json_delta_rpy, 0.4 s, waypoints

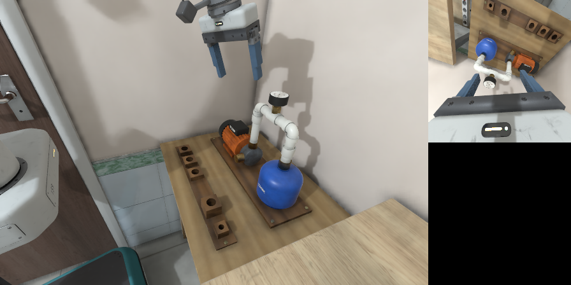R 603 -138 393, 30 -8 -95, -25 96 -15, 90. Base. Camera 312 -488 514, 45 69 -57, 84 -54 1

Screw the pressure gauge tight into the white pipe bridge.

{"done": true}
